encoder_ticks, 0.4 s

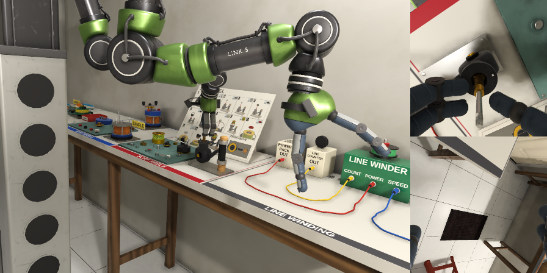R joints 61 -12 118 -8 -111 -2, 235 -555 185, 19 -55 -82, 46 -68 56, 126, tips 0 -75 146, 12 74 147, -12 74 147. L joints -37 11 79 -40 -91 -89, 484 3 104, 0 0 -100, 58 81 0, 19, tips 0 19 129, 12 -18 131, -12 -17 130. Torso joints 789. Base. Camera -327 -747 338, 72 67 -21, 69 -72 7
2741,1910,3395,1961,780,2023,126,0,-75,146,12,74,147,-12,74,147,1624,2177,2950,1592,1009,1037,19,0,19,129,12,-18,131,-12,-17,130,789,0,0,2048

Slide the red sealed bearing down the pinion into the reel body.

2741,1910,3395,1961,780,2023,126,0,-75,146,12,74,147,-12,74,147,1624,2172,2992,1591,980,1013,20,0,19,129,12,-19,130,-12,-18,131,789,0,0,2048
